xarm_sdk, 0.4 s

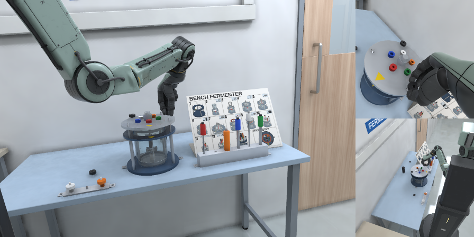R 450 374 243, 0 0 -100, -26 97 0, 20, tips 20 35 148, 31 74 150, 8 75 150, -13 52 67. Base. Camera 321 -535 439, 17 95 -24, 98 -20 -8
arm.set_servo_cartesian([450.2, 374.1, 243.4, -179.9, 0.0, -164.9])
arm.set_gripper_position(144)
arm.move_thumb(20.2, 35.5, 148.5)
arm.move_index(30.6, 73.6, 150.3)
arm.move_middle(7.7, 74.7, 149.6)
arm.move_ring(-13.3, 51.8, 67.1)
base.move(0.0, 0.0, 0.0)

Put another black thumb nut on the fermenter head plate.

arm.set_servo_cartesian([449.3, 375.2, 227.6, -179.9, 0.5, -164.9])
arm.set_gripper_position(33)
arm.move_thumb(24.1, 60.8, 140.3)
arm.move_index(28.3, 59.5, 145.3)
arm.move_middle(7.3, 63.8, 145.0)
arm.move_ring(-13.3, 51.9, 67.0)
base.move(0.2, 0.0, 0.0)
